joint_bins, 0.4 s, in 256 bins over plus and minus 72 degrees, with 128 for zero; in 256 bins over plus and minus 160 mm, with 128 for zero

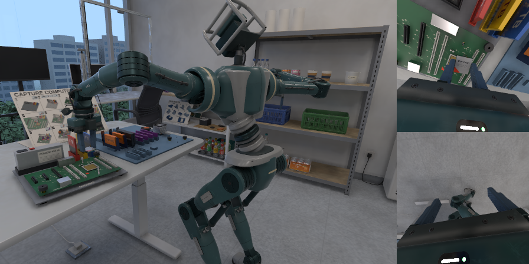R joints 94 135 -78 131 -82 102 -118, 140 -498 167, 1 1 -100, -91 -42 -1, 110. L joints 46 113 -64 101 104 -71 8, 260 590 98, 1 -1 -100, 31 -95 1, 36. Torso joints 292. Base. Camera -645 826 413, 72 -64 -28, -66 -75 3

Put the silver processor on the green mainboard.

128 128 128 128 128 128 128 255 128 131 113 130 128 142 105 2 128 128 128 128
